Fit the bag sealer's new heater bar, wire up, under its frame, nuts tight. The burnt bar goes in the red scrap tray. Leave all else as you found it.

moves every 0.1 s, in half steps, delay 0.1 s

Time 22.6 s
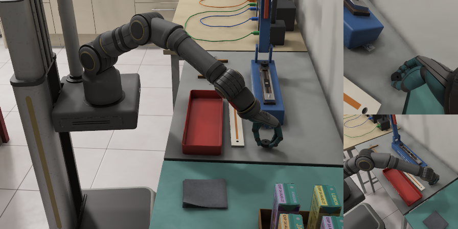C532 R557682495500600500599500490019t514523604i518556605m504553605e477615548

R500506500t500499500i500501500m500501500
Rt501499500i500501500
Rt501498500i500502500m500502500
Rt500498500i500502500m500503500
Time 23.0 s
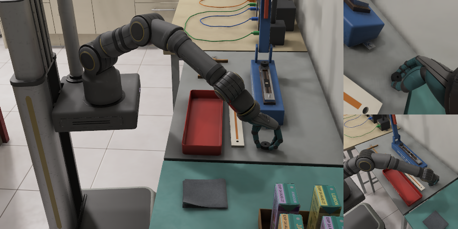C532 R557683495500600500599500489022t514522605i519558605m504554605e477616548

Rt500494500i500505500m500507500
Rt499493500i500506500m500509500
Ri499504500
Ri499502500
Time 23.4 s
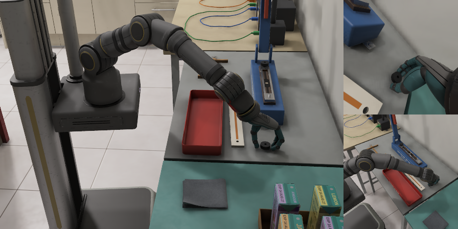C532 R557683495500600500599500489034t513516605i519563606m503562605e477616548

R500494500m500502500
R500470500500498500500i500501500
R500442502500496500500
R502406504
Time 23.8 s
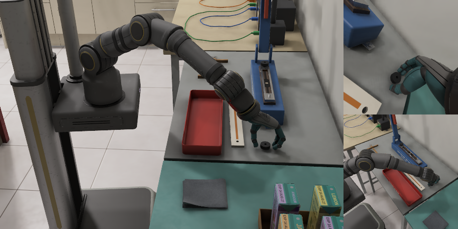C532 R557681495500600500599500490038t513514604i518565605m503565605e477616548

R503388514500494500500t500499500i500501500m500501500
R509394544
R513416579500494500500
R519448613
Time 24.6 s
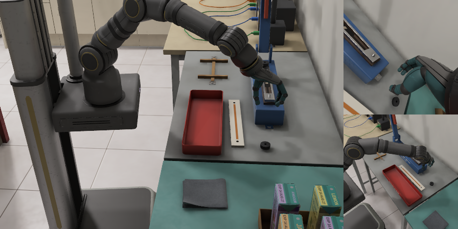C532 R561660518500600500600500496041t513513604i518566605m503566605e473602560

R522494641
R522494639500494500500
R524494639500494500500e490482561
R524494639500494500500
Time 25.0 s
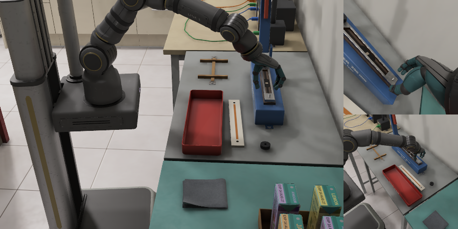C532 R565659541500600500600500498042t513512604i518566605m503567605e470597570

R524492641502494500500
R522494641
R522492639500494500500
R522494639500494500500
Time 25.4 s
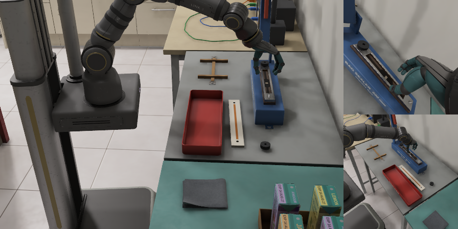C532 R569658563500600500600500501042t513512604i518566605m503567605e469595579

R524496635500494500500
R521508625500494500500
R518522607
R512538571500494500500
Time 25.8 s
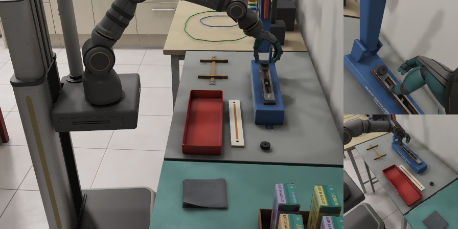C532 R572658584500600500600500504042t513512604i518566605m503567605e469596587

R506546540
R503536514
hold
hold
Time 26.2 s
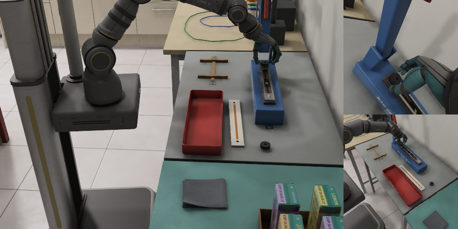C532 R573664592500600499600500507042t513512604i518566605m503567605e471598590

hold
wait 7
R515500489
R533500482
R541500478
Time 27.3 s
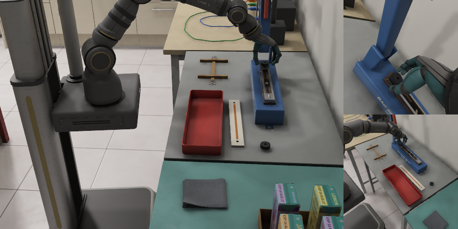C532 R573665591500600500600500507042t513512604i518566605m503567605e472598590

R541500484
R536498492
R534500504t500506500
R529500518t501508500
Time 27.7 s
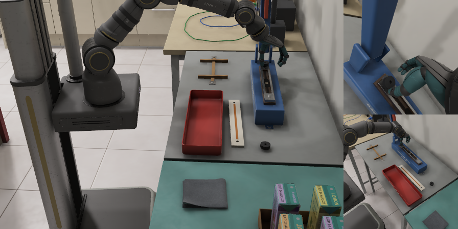C532 R579665588500600499600500507048t512506604i518566605m503567605e477602589

R522500529t503509500
R508500536t506509500
R496500536t509507500
R482500535502500500500t512504501
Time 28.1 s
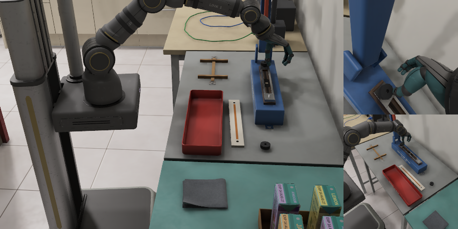C532 R583665591500600499600500507041t504513604i518566605m503567605e480605590

R471500526t513498501
R465502510t510494501
R466502494t506491501
R473500482t502491501
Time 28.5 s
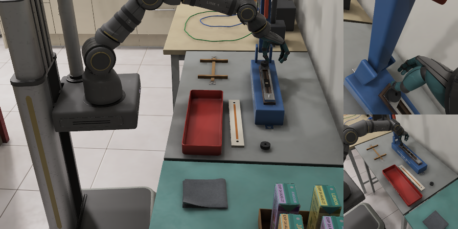C532 R580665595500600500600500507034t517520604i518566605m503567605e477603592

R482498473t496494501
R494498468t494496500
R506498468t493498500
R518498471t492499500
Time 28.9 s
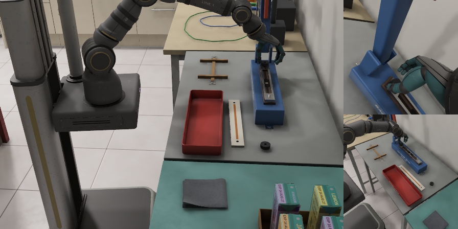C532 R576665592500600500600500507043t519511605i518566605m503567605e474600590

R527498478t491502500
R531500490t493505499
R532500504t495508499
R529500516t499508499
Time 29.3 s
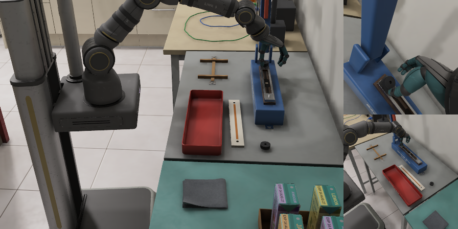C532 R579665589500600500600500507048t511506605i518566605m503567605e477602589

R522498527t502508500
R508498534t505508500
R496498536t507506501
R482500533t509503501
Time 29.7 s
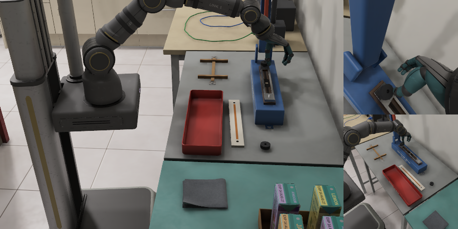C532 R583665591500600500600500507040t504514603i518566605m503567605e480605590

R471502526t510498501
R467502510t510493501
R466502496t507489502
R473502482t503487502
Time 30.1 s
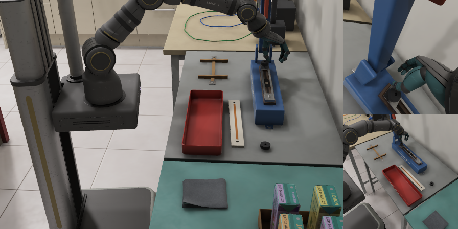C532 R581664595500600500600500507031t513523603i518566605m503567605e477603591

R480500471t499488501
R494498466t496491500
R504498466t495494500
R516498471t494497500
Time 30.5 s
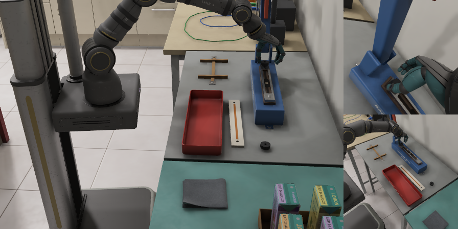C532 R577665592500600500600500507045t519509605i518566605m503567605e474600590

R525500481t495501500
R532500494t495504500
R532500506t497505500
R527500518t499508500
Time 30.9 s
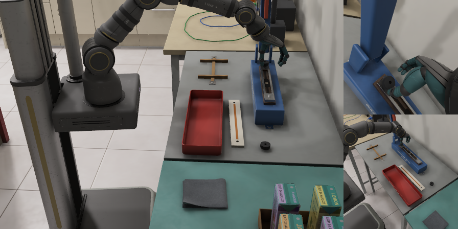C532 R579665589500600500600500507050t512504605i518566605m503567605e477602588

R520500527t502510500
R508500534t505510500
R496500536t508509500
R482500535t512506500
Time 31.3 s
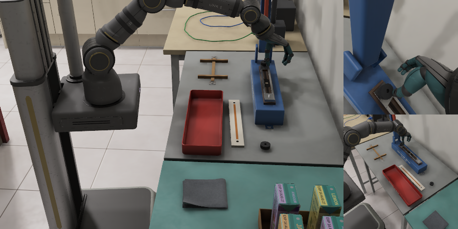C532 R583664591500600500600500507043t503511604i518566605m503567605e480605589

R472500530t514502501
R465502516t514495502
R466502496t509491502e472476508
R471502482t504489502
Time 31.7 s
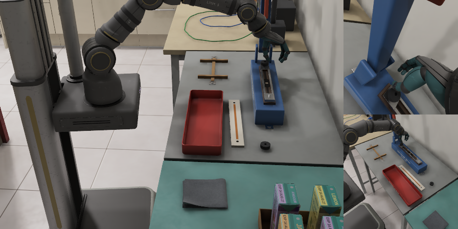C532 R580664595500600500600500507031t515523603i518566605m503567605e477603591

R480500471t500490501
R494498468t498492500
R506500466t496494500
R516498473t494497500
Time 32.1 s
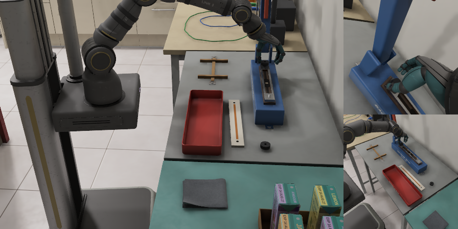C532 R577665592500600500600500507044t520510605i518566605m503567605e474600591

R525500481t493500500
R532500492t492504500
R534500504t493507500
R529500516t495511500
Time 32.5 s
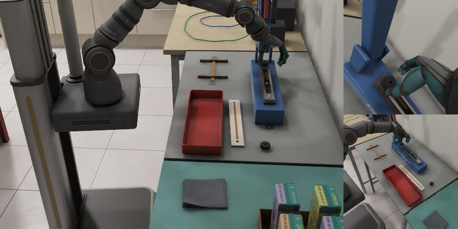C532 R579665589500600500600500507052t515502604i518566605m503567605e477602589

R522498529t499512500
R508498536t503512500
R496500538t507510500
R482500533t510506500
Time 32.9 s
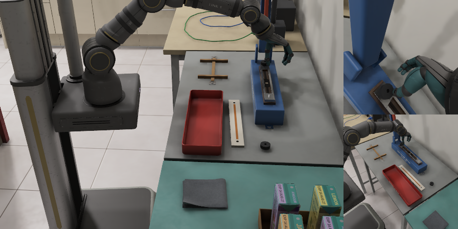C532 R583664591500600500600500507042t503512604i518566605m503567605e480605590

R471502526t511500501
R467502510t510494502
R466502496t508490502
R465502482t504487502
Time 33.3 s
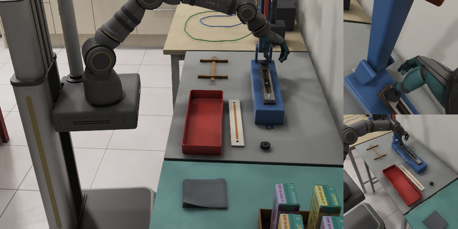C532 R580664595500600500600500507030t514524603i518566605m503567605e477603592

R464502474t499486501
R473500476t496488501
Rt495493500
Rt495500500
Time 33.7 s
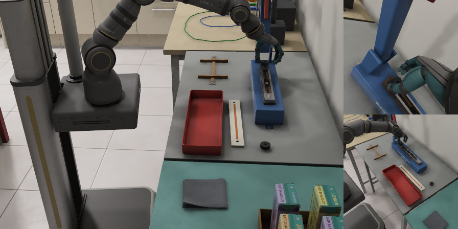C532 R575664592500600500600500507044t518510605i518566605m503567605e473599591

Rt496503500
hold
hold
hold
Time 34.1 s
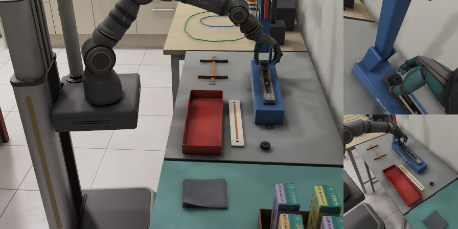C532 R574664592500600500600500507043t513511605i518566605m503567605e472598590

R513500489t500501500
R525500481
R535500478
R535500482
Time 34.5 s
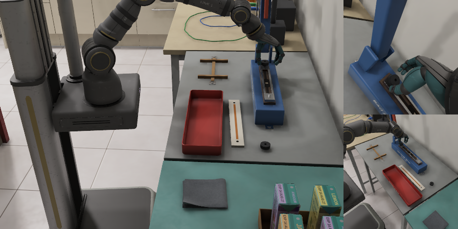C532 R576664590500600500600500507044t513510605i518566605m503567605e474599590

R536498494
R534498506t500506500
R529500518t502508500
R520500529
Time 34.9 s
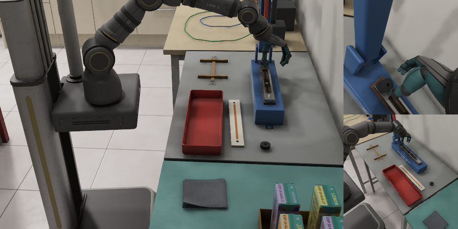C532 R581664589500600500600500507047t509507604i518566605m503567605e478603589

R506500536t506508500
R494500538t508506500
R482500533t510502500
R471502524t510496500
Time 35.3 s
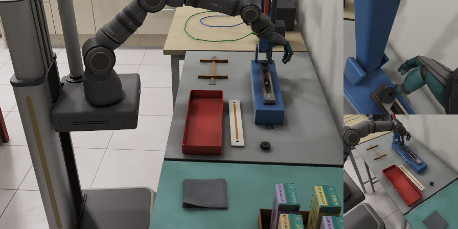C532 R583664593500600500600500507033t509521603i518566605m503567605e480605591

R466502508t507492501
R466502494t504490501
R471500482t500490501
R480498473t498493500
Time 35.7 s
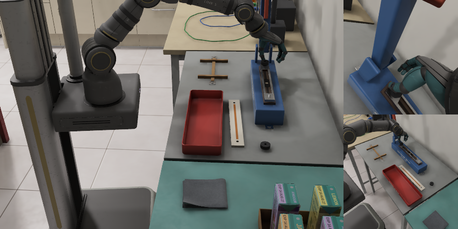C532 R578664595500600500600500507039t519515604i518566605m503567605e476602592

R494498468t496494500
R506498468t495496500
R518498471t494499500
R525496477500502500500t493501500
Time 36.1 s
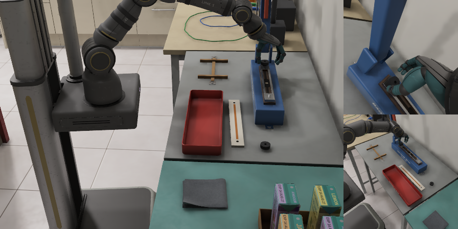C532 R577664591500600500600500507047t518507604i518566605m503567605e475600590

R521486483500516500500t493505500
R512474491500532500500t495507501
R483472509500544500500t498509501
R457482523500552500500t500507500
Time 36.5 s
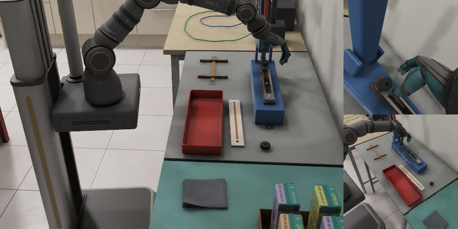C532 R580662588500600500600500497045t510509605i518566605m503567605e477602590

R453502523500554500500t502503500
R465520516498554500500t502500500
R484524507498552500500t502499500
R494520502498550500500t501502500i500497500m500497500
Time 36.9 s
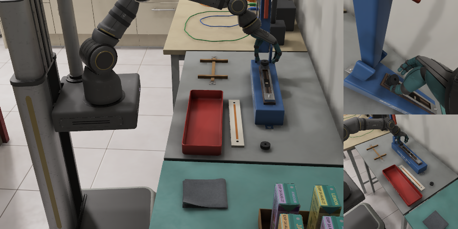C532 R573662591500600500595500469041t512513605i518566605m503567605e471600599

R498510500500540500500t501505500i500495500m500495500
R500504498500526500500i500495500
R500500498t500505500i500494500m500495500
R500500498500506500500t500505500i500494500m500495500
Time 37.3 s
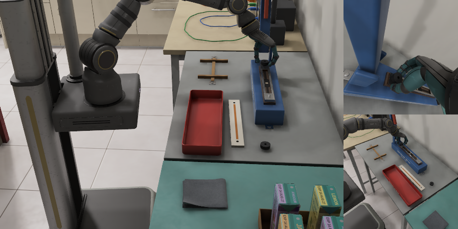C532 R573664591500600500587500450034t512516605i518562605m503563605e472603606

Rt500505500i500494500m500495500
Rt500505500i500494500m500495500
Rt500505500i500499500m500495500
R500498500500492500500t500500499i500500499m500495500
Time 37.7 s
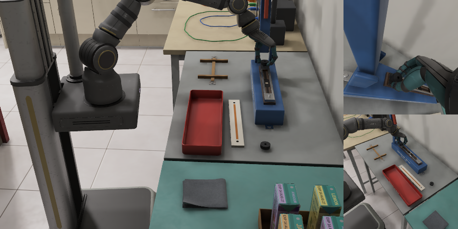C532 R573664591500600500585500448024t513521605i518557606m503557605e472603606

R500500498500458500500t500503499i500495499m500500499
R500500498502418500500t501508498i499491498m500499499
R500500498502388500500t501512497i499490498m500498499
R500496500500372500500e507474383
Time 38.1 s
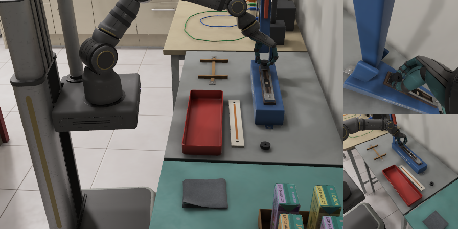C532 R573665591499600500593501463021t513522604i518557606m503555605e471601602

R500494500500368498500t501511497i500489497m500497499
R500494500500372498500t501512497i500488497
R500492500504406498500t501513497m500496499
R500492500504446498500
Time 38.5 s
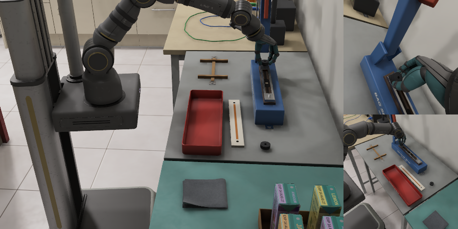C532 R573664591499600499592501539020t513523604i518556606m503555605e474598584

hold
hold
R500494500500498500500
hold
hold
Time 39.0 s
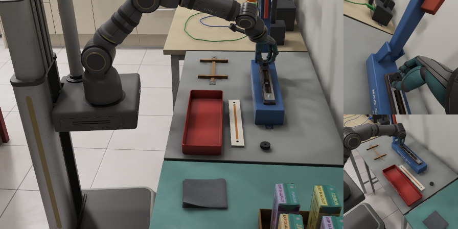C532 R573664591500600500585500553020t512523605i518556606m503554605e476601579

hold
R498496500t500507498i500494498m500499499
R498498500500506500500t500501500i500501500m500501500
R498498500500540500500t500499500
R498500500500580500500t500499500i500502500m500502500
R498500500500614500500t500498500i500502500m500502500
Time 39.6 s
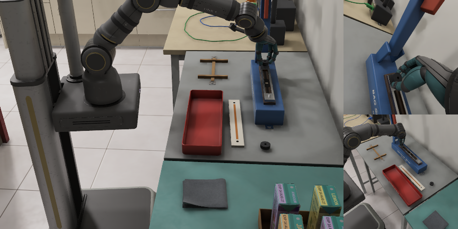C532 R573664591500600500587500549023t512521605i518557606m503555605e476600580

R498500500500628500500t501498500i500503500m500503500
R500500498500632498500t501494500i500507500m500507500
R500496498498628498500t501505500i500495500m501500500
R502494498496594496500t500507499i500492499m501500500e504542596
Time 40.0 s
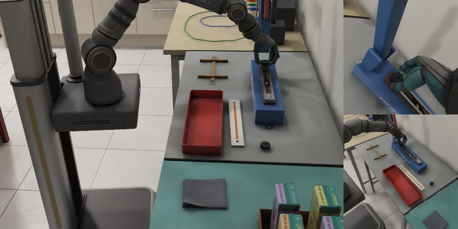C532 R573665592498600501599502488029t513518605i518561606m503560605e471598595

R502494498496556496500m501500500
R500498498t500501500i499497499m500499500
Rt501506499i499494499m500498500
Rt502511497i499491498m500496499
